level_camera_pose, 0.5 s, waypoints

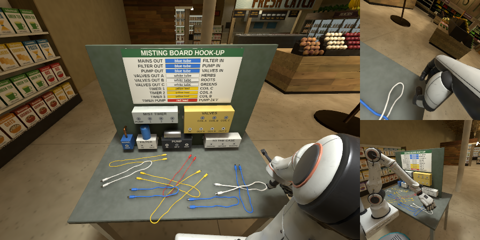R 512 695 348, -1 99 14, 100 0 6, 10, tips 24 44 154, 25 89 156, 9 61 105, -14 57 94, -30 56 84. Base. Camera 1584, 0 59 81, 100 0 0
R628674337499599514600500506010t500500500i500500500m500500500r500500500l500500500 B500500500

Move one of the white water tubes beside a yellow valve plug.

Rt500499500r500500501 B535507500
